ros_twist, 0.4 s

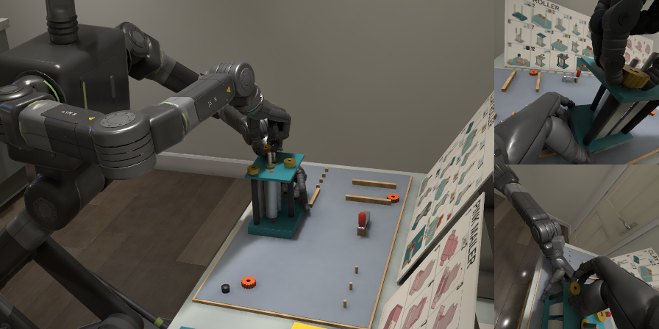R 456 48 169, 0 0 -100, 43 90 0, 17, tips 14 32 124, 25 65 125, 7 63 125, -10 41 61, -21 40 55. L 487 56 27, 2 -77 -64, -100 -2 -1, 68, tips 16 8 124, 16 -104 124, 6 -45 63, -10 -43 56, -22 -42 51. Base. Camera 895 -1253 821, -31 84 -45, 94 32 -6

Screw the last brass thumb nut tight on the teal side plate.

right_twist: {linear: {x: -0.003, y: 0.002, z: 0.001}, angular: {x: -0.01, y: -0.01, z: -1.79}}
right_gripper: {position: 0.002}
right_thumb: {thumb_x: 0.000, thumb_y: 0.000, thumb_z: 0.000}
right_index: {index_x: 0.000, index_y: 0.000, index_z: 0.000}
right_middle: {middle_x: 0.000, middle_y: 0.000, middle_z: 0.000}
right_ring: {ring_x: -0.001, ring_y: 0.001, ring_z: -0.008}
right_little: {little_x: -0.001, little_y: 0.002, little_z: -0.006}
left_twist: {linear: {x: 0.000, y: 0.000, z: 0.000}, angular: {x: 0.00, y: 0.00, z: 0.00}}
left_gripper: {position: 0.052}
left_thumb: {thumb_x: 0.000, thumb_y: 0.000, thumb_z: 0.000}
left_index: {index_x: 0.000, index_y: 0.000, index_z: 0.000}
left_middle: {middle_x: 0.000, middle_y: 0.000, middle_z: 0.000}
left_ring: {ring_x: 0.000, ring_y: 0.000, ring_z: 0.000}
left_little: {little_x: 0.000, little_y: 0.000, little_z: 0.000}
cmd_vel: {linear: {x: 0.000, y: 0.000}, angular: {z: 0.000}}
